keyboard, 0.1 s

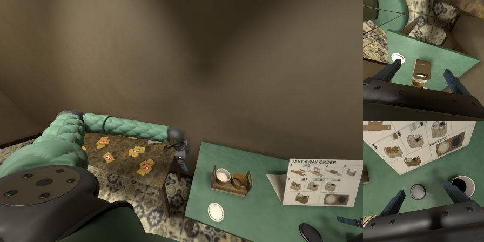R 741 663 130, 8 91 41, 98 1 -21, 98. L 33 641 420, 33 94 -7, 21 0 98, 110. Base. Camera 875, 0 63 78, 100 0 0

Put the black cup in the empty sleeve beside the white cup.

R> d20 f6 s11 e2
